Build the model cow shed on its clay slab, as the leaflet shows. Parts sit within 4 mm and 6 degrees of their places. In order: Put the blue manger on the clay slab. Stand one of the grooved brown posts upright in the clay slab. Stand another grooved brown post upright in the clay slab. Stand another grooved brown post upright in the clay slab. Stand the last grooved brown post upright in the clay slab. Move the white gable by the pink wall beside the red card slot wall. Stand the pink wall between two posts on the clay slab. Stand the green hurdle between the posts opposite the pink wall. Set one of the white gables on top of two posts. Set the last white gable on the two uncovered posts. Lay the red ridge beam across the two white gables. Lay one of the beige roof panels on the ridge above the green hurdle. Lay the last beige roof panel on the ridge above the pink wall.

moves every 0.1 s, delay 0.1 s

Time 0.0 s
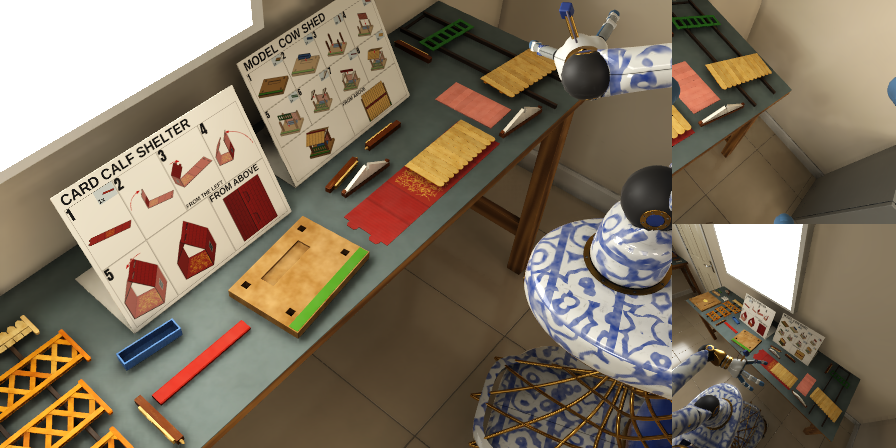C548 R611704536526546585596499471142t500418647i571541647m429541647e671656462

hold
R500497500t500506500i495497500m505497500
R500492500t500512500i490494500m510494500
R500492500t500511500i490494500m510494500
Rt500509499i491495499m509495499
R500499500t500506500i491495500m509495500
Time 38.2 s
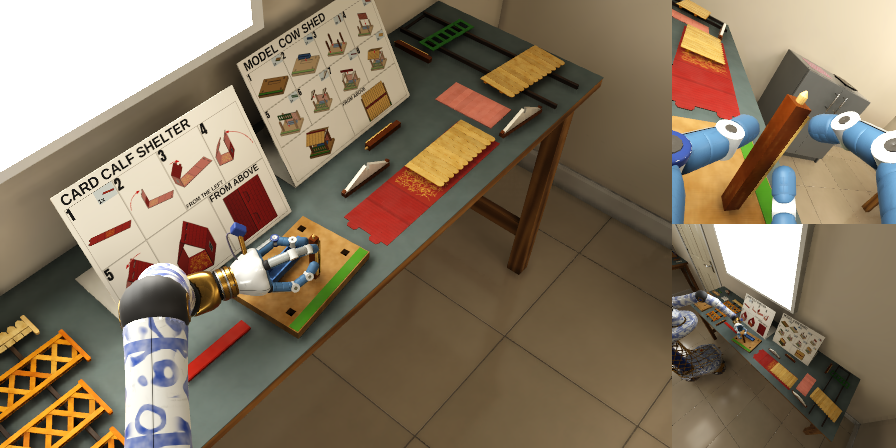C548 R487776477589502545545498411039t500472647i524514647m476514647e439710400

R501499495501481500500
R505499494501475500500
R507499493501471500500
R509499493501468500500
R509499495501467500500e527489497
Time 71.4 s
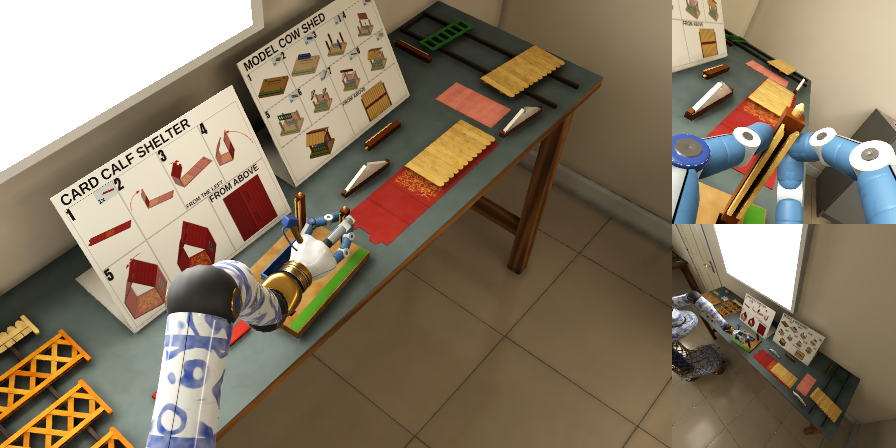C548 R505772493555503583583501445008t500484646i506508642m495508642e457701397

R501506500501499501500
R500505500
R500505500
R500505500
R500505500
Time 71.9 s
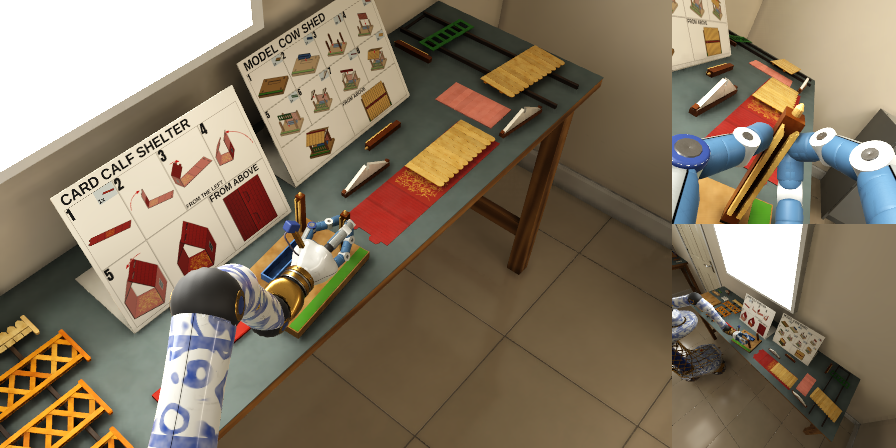C548 R505775493554503584584502446008t500484646i506508642m495508642e458703398

R500505500
R500505500
R500505500
R500505500
R500505500
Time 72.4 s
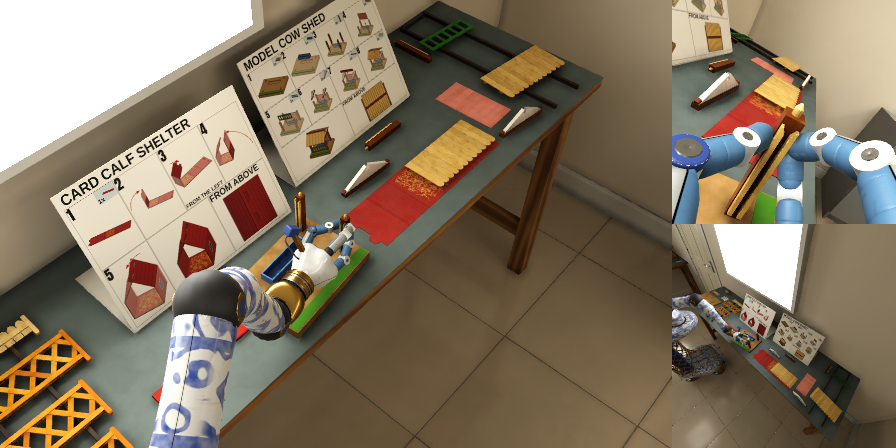C548 R505777493554503584584502446008t500484646i506508642m495508642e458705399

R500505500
hold
hold
R500501499499500500500t500518491i486489490m513489490
R500501500498500501500t500506497i495496497m505496497
R500501500496499502500t500499500i501500500m499500500
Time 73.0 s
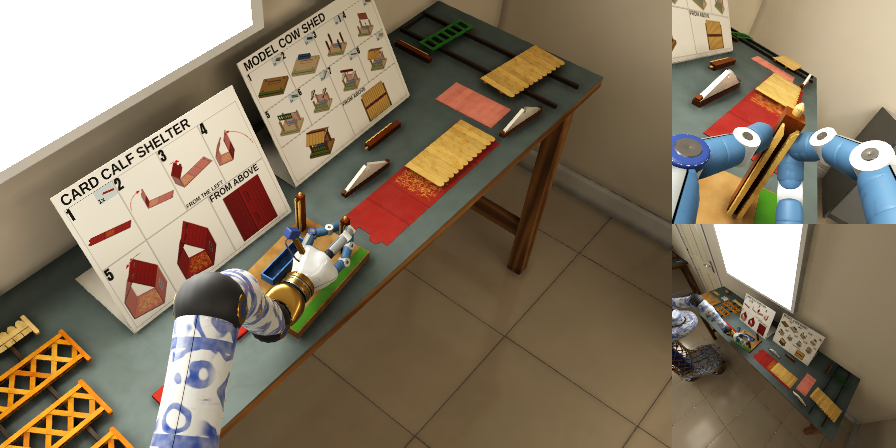C548 R506779493554503584584502446008t500484646i506508642m496508642e458707399

R500500500495499503500t500499500i501501500m499501500
R500499500494500503500t500499500i501501500m498501500
R500498500494500504500t500498500i501501500m498501500
R500499500494500504500t500495500i505502501m493503501
R499498499495500503500t500498499i504501501m494501501
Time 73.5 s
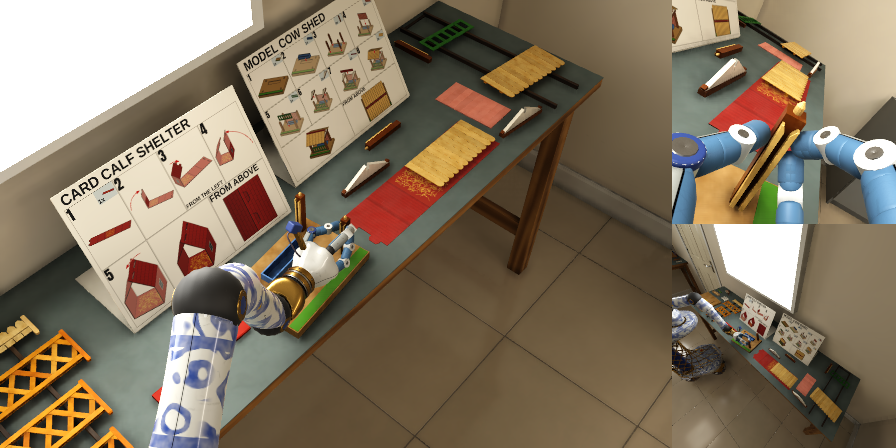C548 R505779493553513584584502446014t500480647i509509643m493510643e459702398

R496496494497500502500t500494500i510503502m489503503
R492493488t500494500i512504502m488503502
R491493486m490503502
R492494488t500497500i507502501m493502501
R495497492
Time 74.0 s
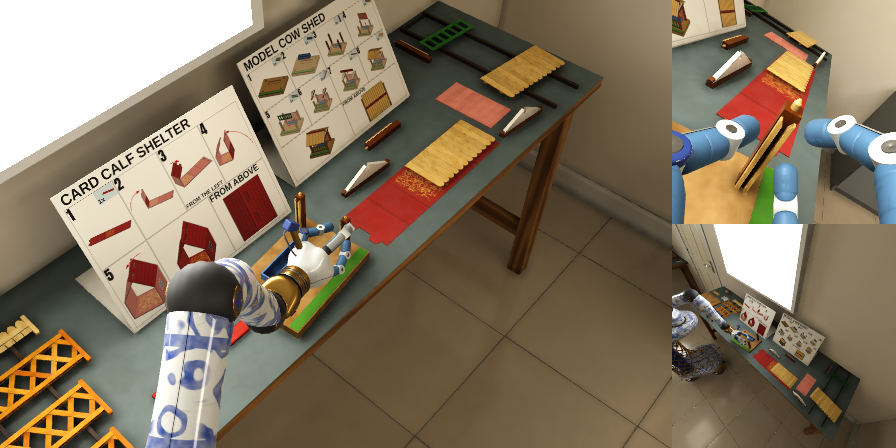C548 R503777489552519583584502446036t500472646i521513646m479513646e458696395

hold
hold
hold
hold
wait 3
R494492494498499499500
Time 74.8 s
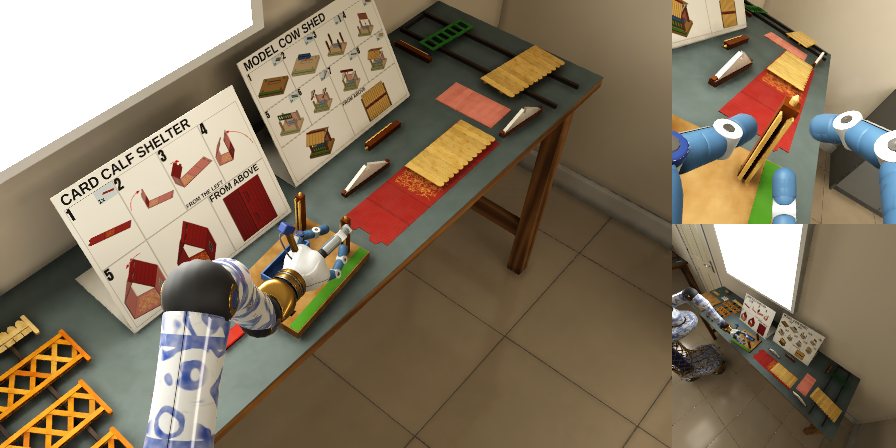C548 R502776487553518583584502446041t500471647i525514646m476514646e457694394

R486484489495497498500
R478478486489494496500
R473476486483491493500
R466475484478488491500
R460475483474485490500
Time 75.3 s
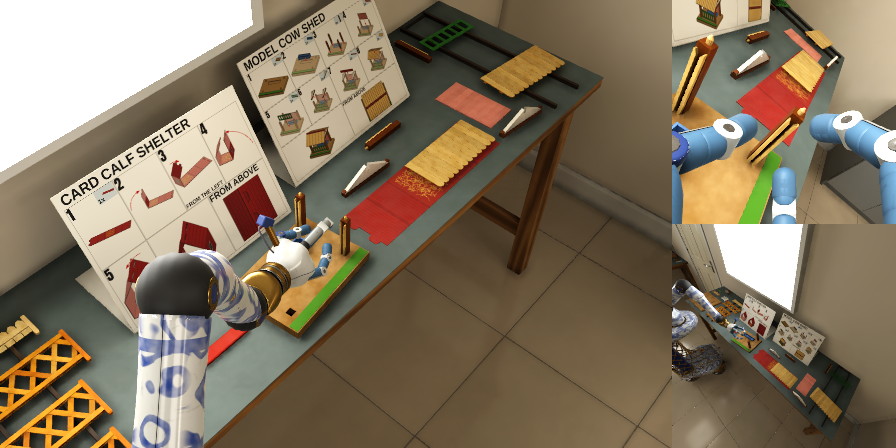C548 R490766480544533583590483459041t500471647i525514646m476514646e451677383

R456476484473482489500
R454479485474480490500
R453483485474479490500
R451486486475478490500
R448488487477476490500
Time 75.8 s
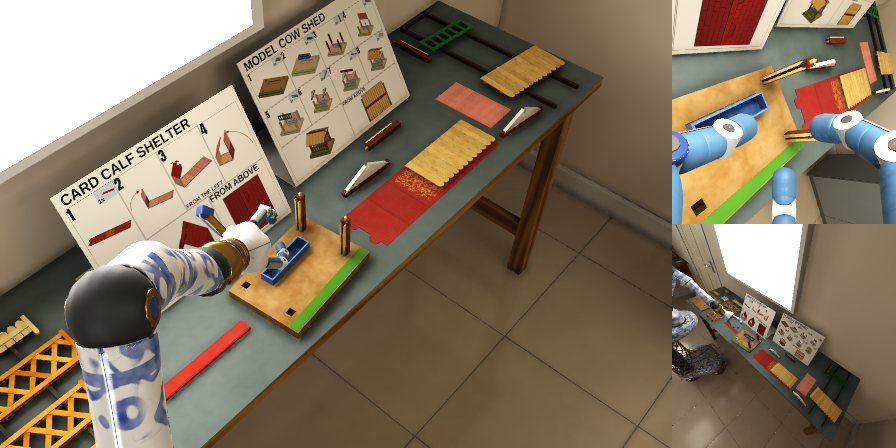C548 R468758472527561574591459501041t500471647i525514646m476514646e441664368

R448490487478475490500
R449492486480474490500
R450495487482475491500
R456497489485477492500e492500495
R463499491487481493500e496501498
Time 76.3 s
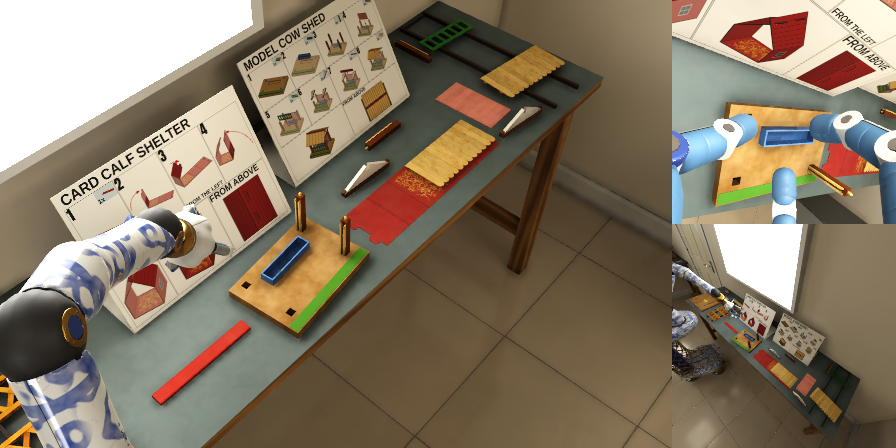C548 R441754464509582557571455554041t500471647i525514646m476514646e424662359

R473500493491485495500e498501500
R481500495494490497500
R490500498497495499500
hold
R500500500
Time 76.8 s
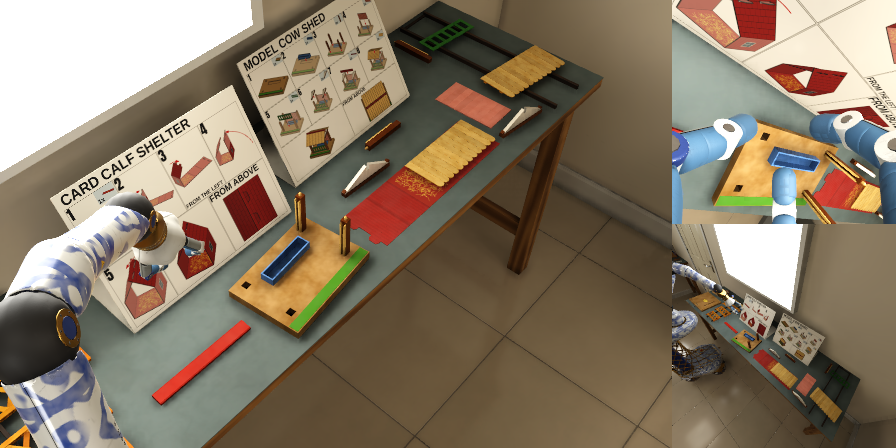C548 R431754462505588548556458572041t500471647i525514646m476514646e422663358

hold
hold
B500498500
B500495500
B499492500
B498488500
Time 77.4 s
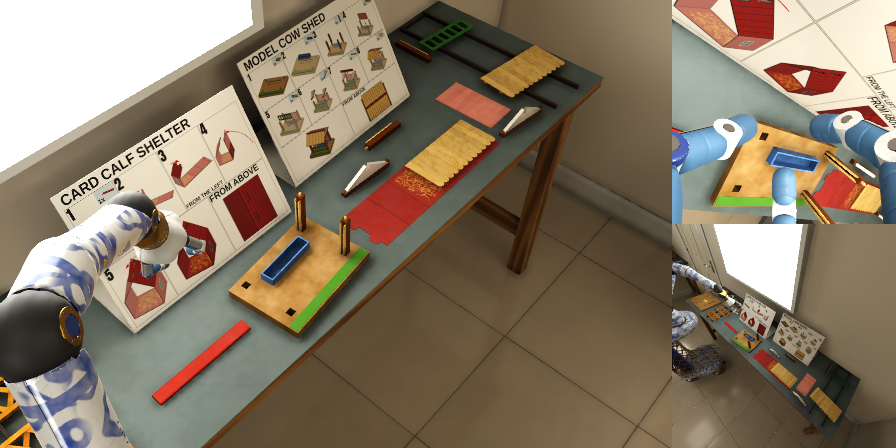C548 R431754462504588548556458572041t500471647i525514646m476514646e423663359

B498484500
B498481500
B498478500
B497475500
B497471500
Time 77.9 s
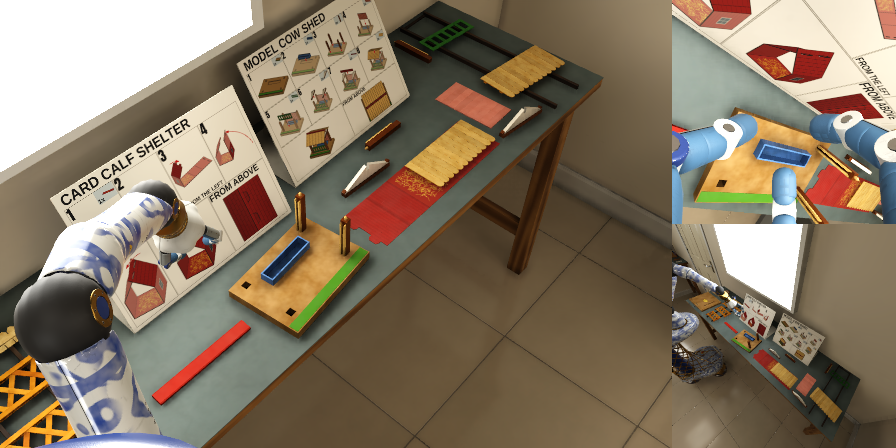C548 R439754468504588548556458572041t500471647i525514646m476514646e429663365

B497468500
B497465501
B496462501
B495459500
B495457500
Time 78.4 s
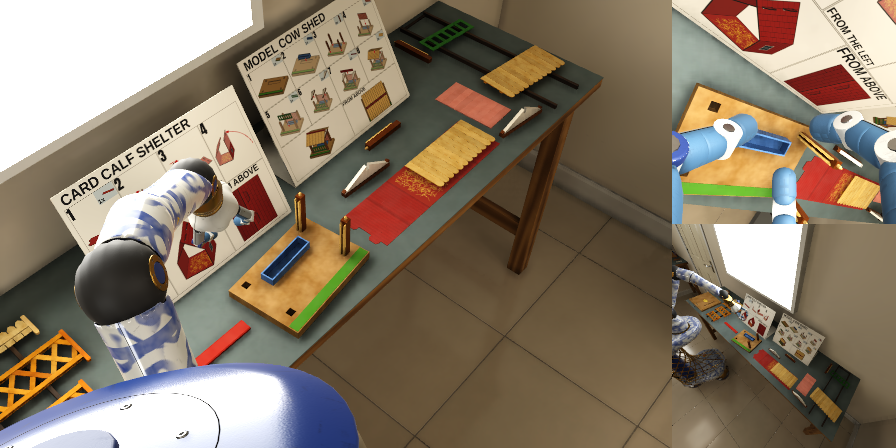C548 R452754480504588548556458572041t500471647i525514646m476514646e442663376

B495455500
B495452500
B495450500
B495448500
B494447501
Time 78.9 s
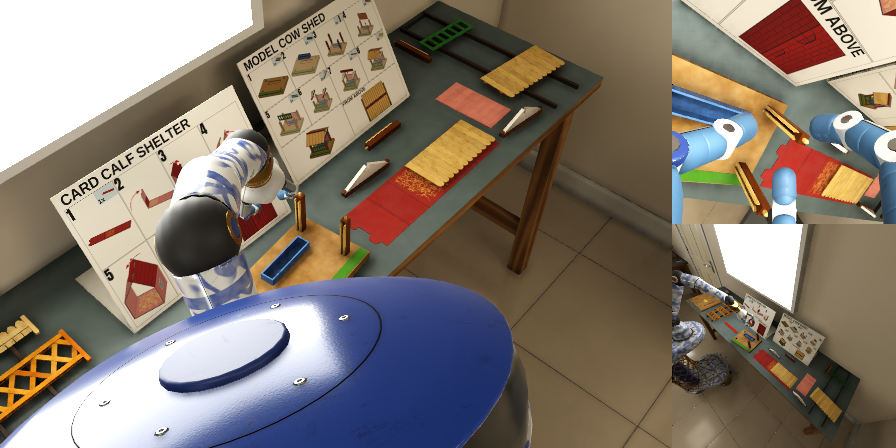C548 R471754497504588548556458572041t500471647i525514646m476514646e461663392

B494445501
B494443500
B494442500
B493441500
B493441500
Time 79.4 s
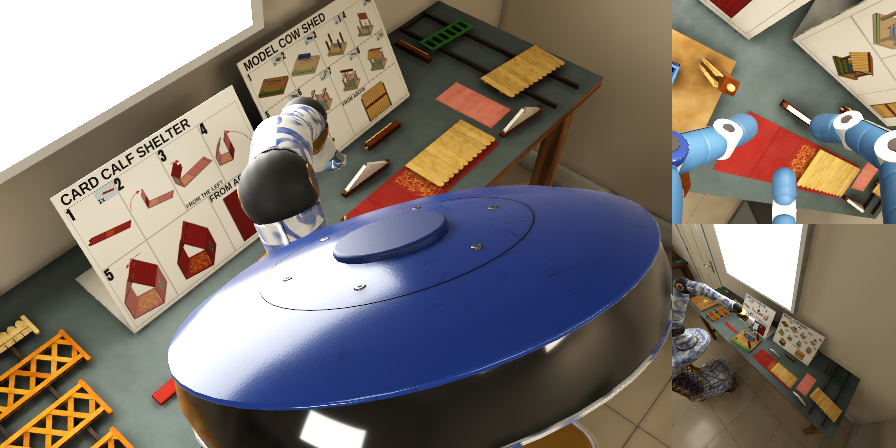C548 R493754516504588548556458572041t500471647i525514646m476514646e483663411

B494440500
B494440501
B494439501
B493439500
B494440500
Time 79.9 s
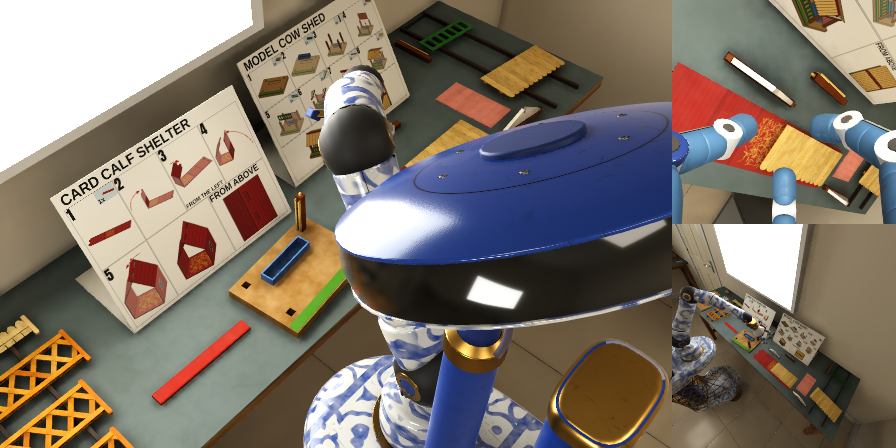C548 R517754537504588548556458572041t500471647i525514646m476514646e507663432

B494441500
B494441501
B493442500
B494443500
B494444500
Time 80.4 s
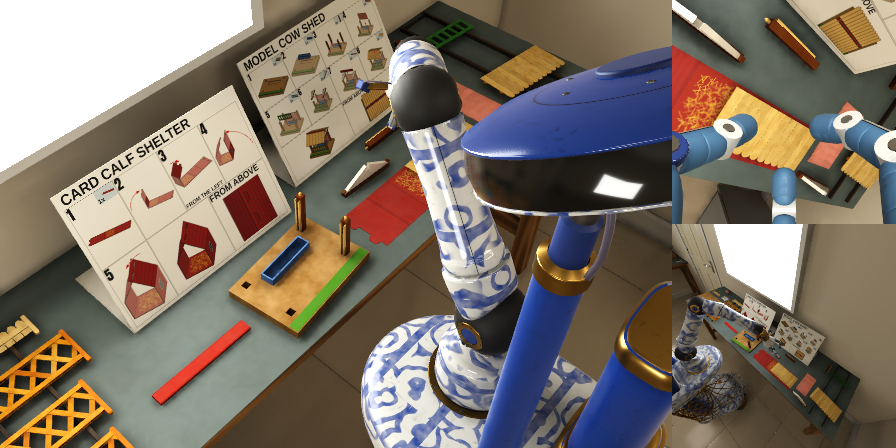C548 R541754557504588548556458572041t500471647i525514646m476514646e530663452

B494445501
B494447501
B495450500
B495452500
B495454500
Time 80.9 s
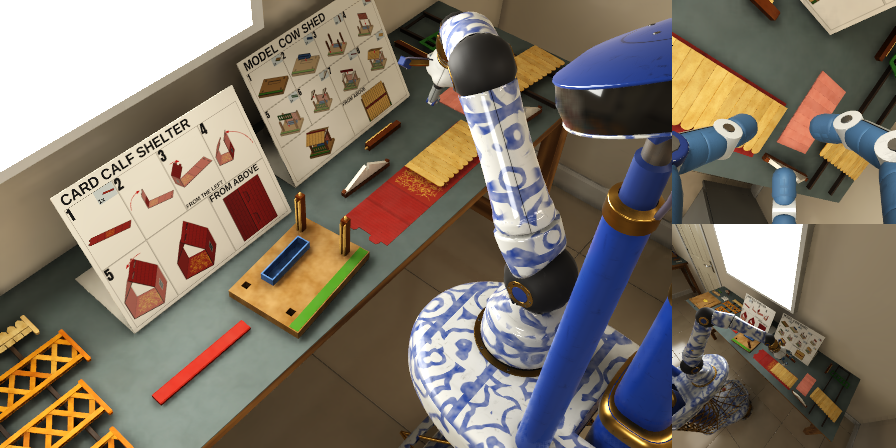C548 R561754576504588548555458572041t500471647i525514646m476514646e552663471

B495456500
B496459500
B496461500
B496464501
B496467500
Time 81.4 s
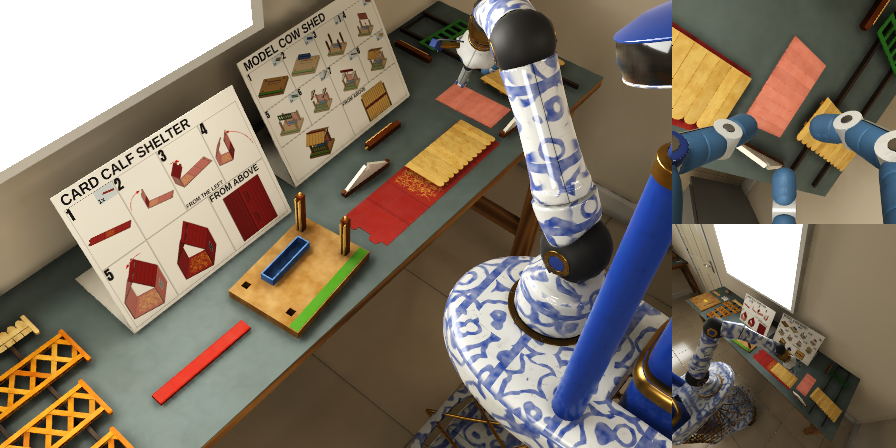C548 R578754590504588548555458572041t500471647i525514646m476514646e569663486

B497470500
B497474500
B498477501
B498480500
B498483500
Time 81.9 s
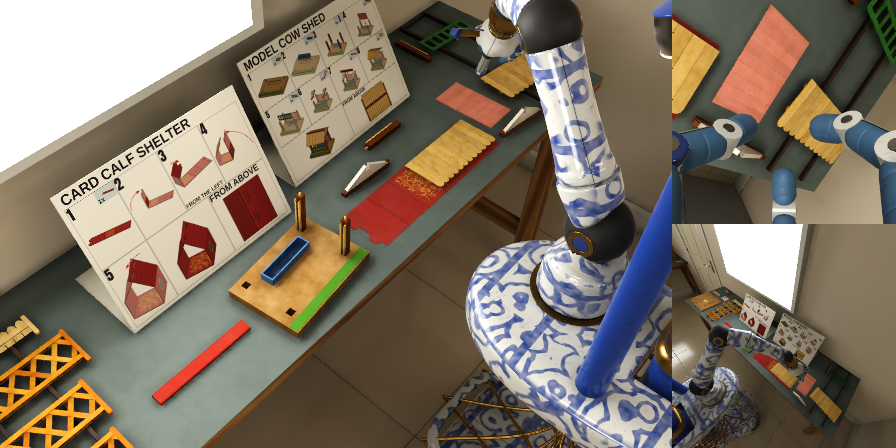C548 R588754600504588548555458572041t500471647i525514646m476514646e580663496

B498487500
B499491500
B500494500
hold
hold
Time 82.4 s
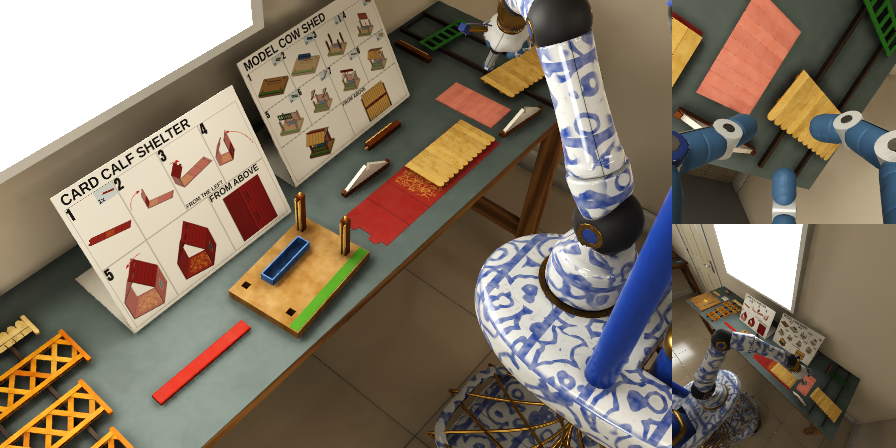C548 R592754603504588548555458572041t500471647i525514646m476514646e585663500

hold
R493500498498496499500
R485502496496492498500
R475503493494487496500
R467504491493483495500
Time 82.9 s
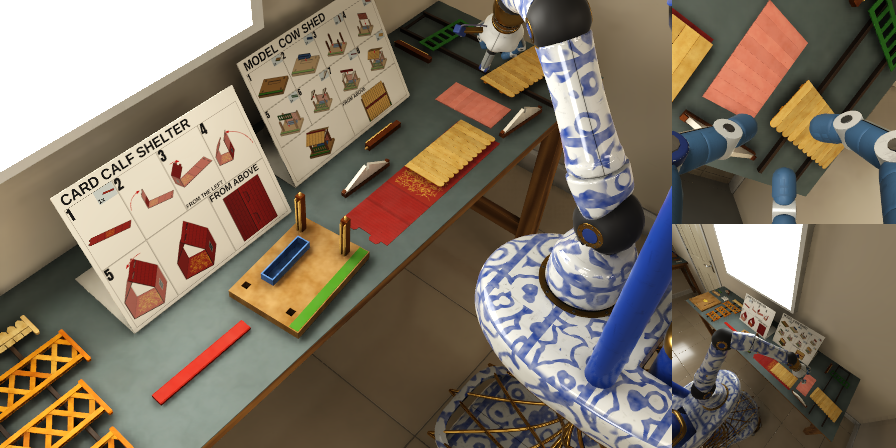C548 R588755602502590545549460578041t500471647i525514646m476514646e585663500

R457507488491478494500
R451510486490474493500
R447512485490472493500
R447515485491471494500
R448518486491471495500
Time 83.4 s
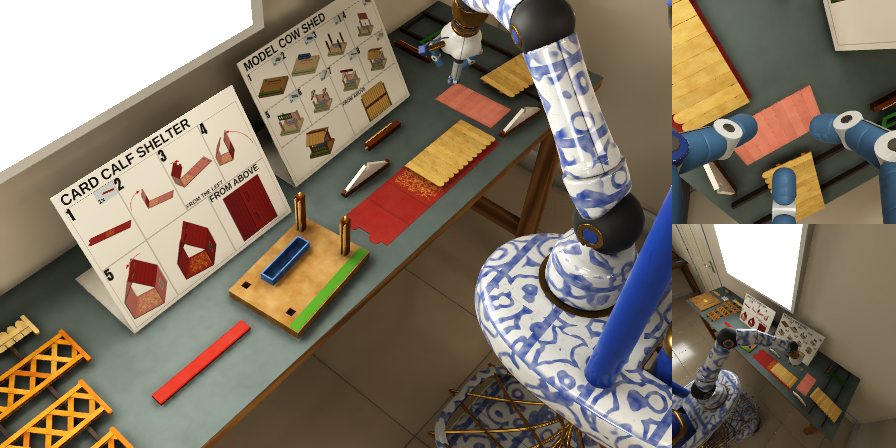C548 R564759595497596529506472596041t500471647i525514646m476514646e580667503

R449521486491471495500
R450525486492472495500
R451528487493472495500
R454531488493472495500
R458534488493473496500
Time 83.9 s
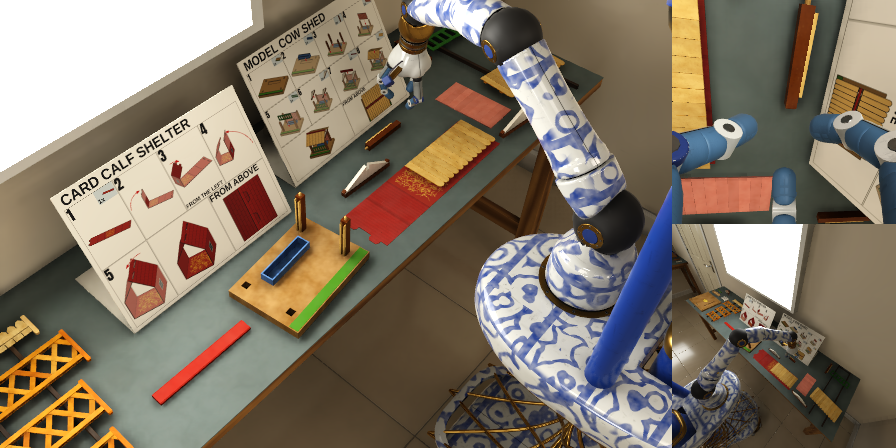C548 R538772588496599511455488588041t500471647i525514646m476514646e571678510

R466535490493477497500
R474533492494481497500
R483528495497487498500
R490522497498493499500
R495512498499497500500
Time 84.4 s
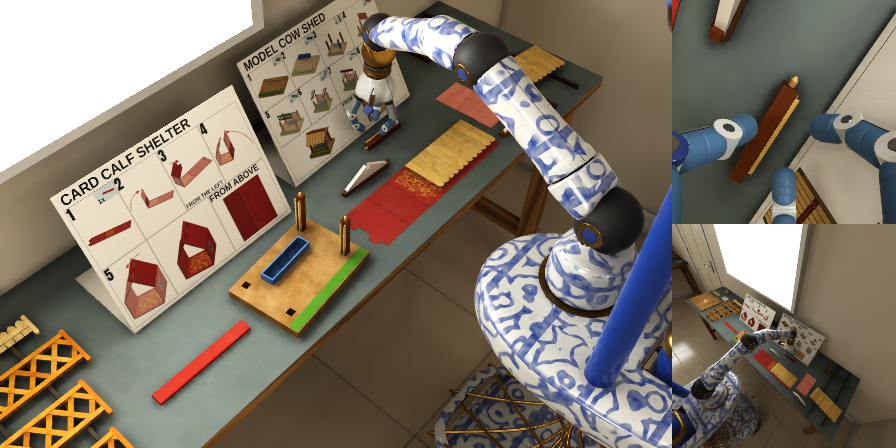C548 R523789583500600501427500568041t500471647i525514646m476514646e563694518

hold
hold
hold
hold
R503507501500501500500
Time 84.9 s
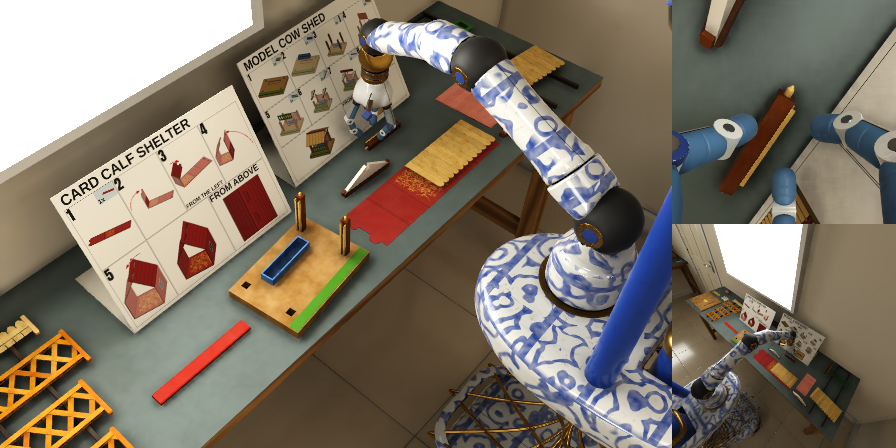C548 R523791583500600500426500567041t500471647i525514646m476514646e562697519

R504515501500502499500t500503500i498499500m501499500
R504519501t500508500i494497500m506496500
R502516500t500511500i490495500m509494500
R501509500t500503499i496498499m504498499
R500503500t500510496i487492494m513493494
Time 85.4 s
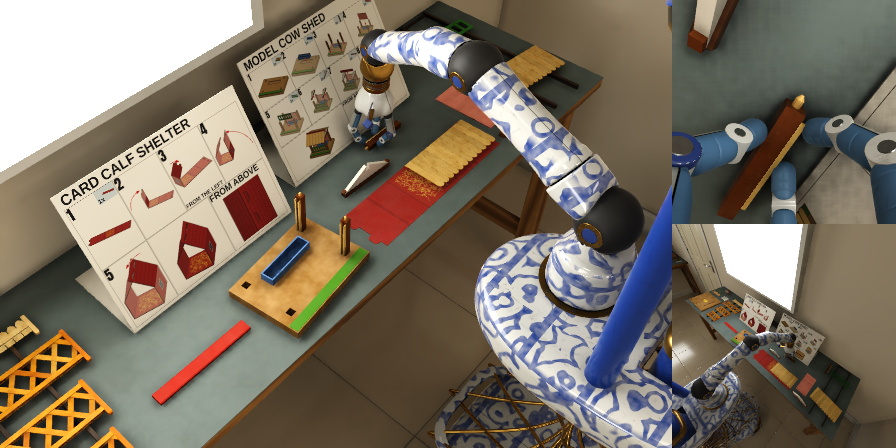C548 R524798583501600500427501568027t500479647i518511646m481511646e561700520

Rt500518491i480487487m521487487
Rt500522488i477485484m523485484
Rt500522488i484486488m516487488
Rt500523488i486486489m514487489
hold
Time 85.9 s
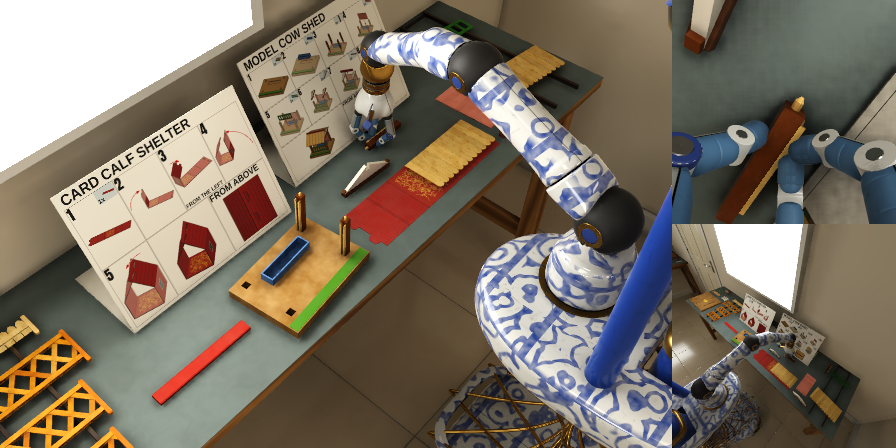C548 R524799583501600500427501568011t500480646i506509641m494509641e561700520

Ri486486489
hold
hold
R500488499m514486489
R499475497500501500500
R496461491501505502500
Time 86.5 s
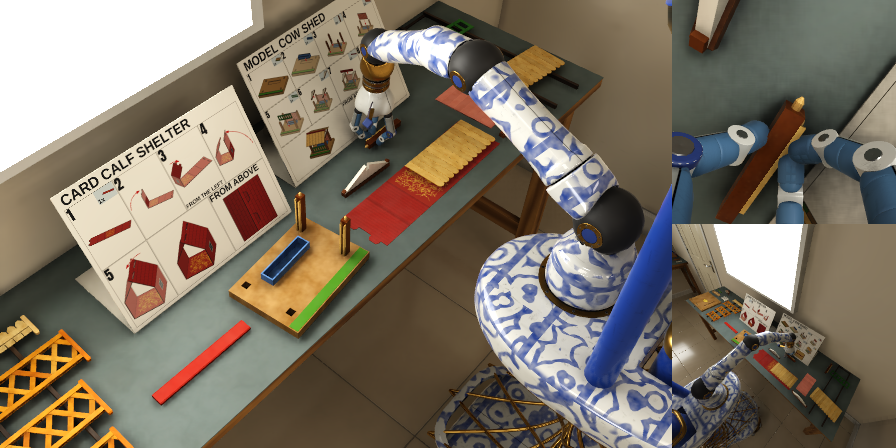C548 R524795583501600500427501568011t500480646i506509641m495509641e562699520

R492453484502509505500
R487449476503512507500
R484451469503514509500e506456463
R481455464503516510500e508458459
R479457460503517511500
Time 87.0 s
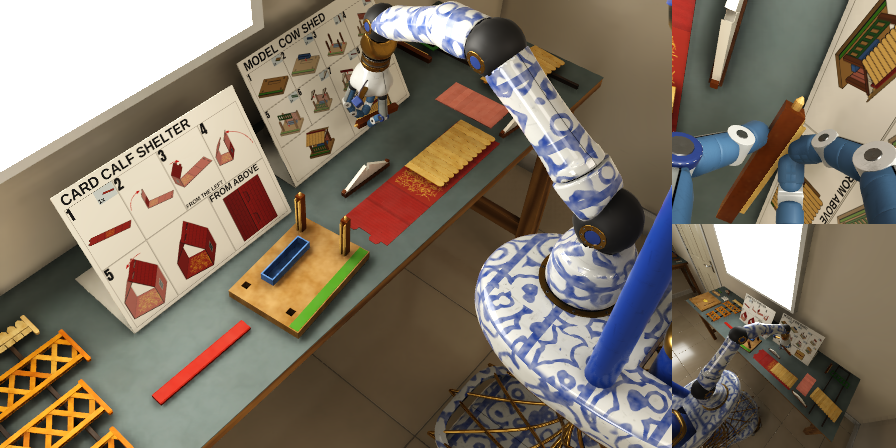C548 R517772572490599506442489581011t500480646i506509641m495509641e565680507

R478461458503516512500
R476465455503516513500
R475470453502516514500
R474474452502516515500
R474478450502515516500
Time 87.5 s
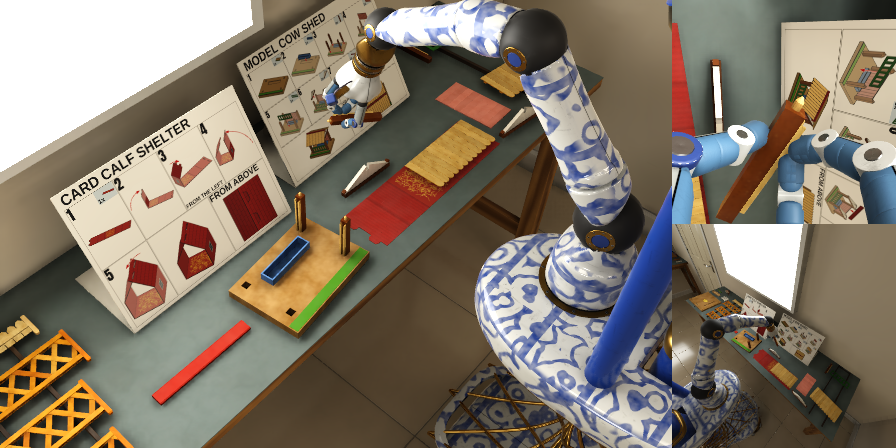C548 R504753550471594518474474593011t500480646i506509641m495509641e572662485

R473481448502515518500
R472485447502515520500
R472490447502514521500
R472496447502513522500
R472501447501513523500
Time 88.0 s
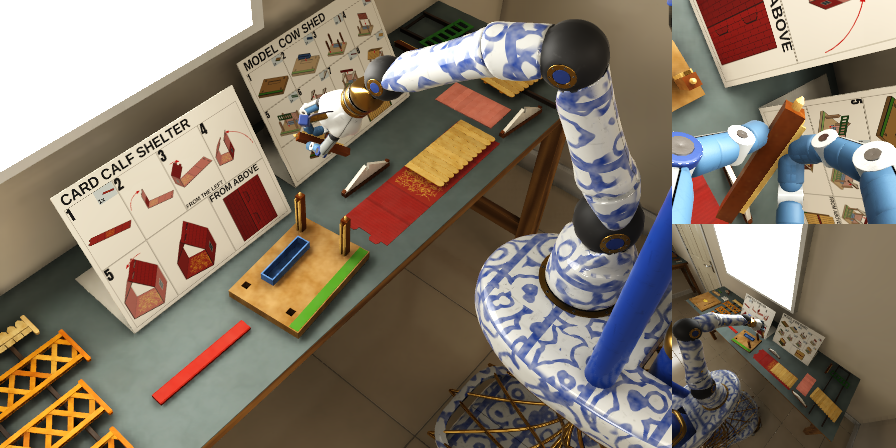C548 R489745524448578534510466593011t500480646i506509641m495509641e581654466

R471506445501512526500
R470509444502511528500
R471513445503510529500e473533433
R472519447503509530500
R474527450503507531500
